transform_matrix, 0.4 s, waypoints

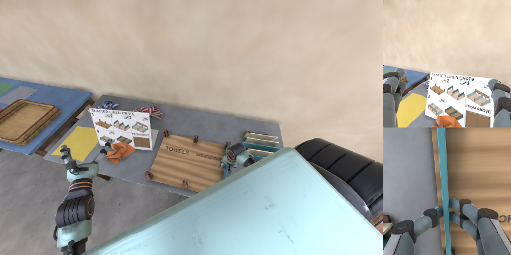R 266 -352 73, 0 0 -100, 62 79 0, 1, tips 0 -10 144, 12 8 146, -12 8 146. L 508 251 435, 99 -11 -4, -11 -98 -17, 126, tips 0 75 145, 12 -74 147, -12 -74 147. Base. Head -25 55. Camera 114 -30 903, 52 -24 -82, -42 -91 0
right matrix: -0.787 0.617 0.000 0.266 0.617 0.787 -0.001 -0.352 -0.001 -0.001 -1.000 0.073; gripper: 0.001; thumb: 0.000 -0.010 0.144; index: 0.012 0.008 0.146; middle: -0.012 0.008 0.146
left matrix: 0.026 -0.113 0.993 0.508 -0.170 -0.980 -0.107 0.251 0.985 -0.167 -0.044 0.435; gripper: 0.126; thumb: 0.000 0.075 0.145; index: 0.012 -0.074 0.147; middle: -0.012 -0.074 0.147
base: 0.000 0.000 0.000
head: -0.437 0.958

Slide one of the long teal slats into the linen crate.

right matrix: -0.786 0.618 -0.004 0.264 0.618 0.786 0.001 -0.352 0.004 -0.002 -1.000 0.063; gripper: 0.000; thumb: 0.000 0.016 0.129; index: 0.012 -0.013 0.134; middle: -0.012 -0.014 0.135
left matrix: 0.027 -0.113 0.993 0.509 -0.171 -0.979 -0.107 0.250 0.985 -0.167 -0.046 0.434
head: -0.434 0.958
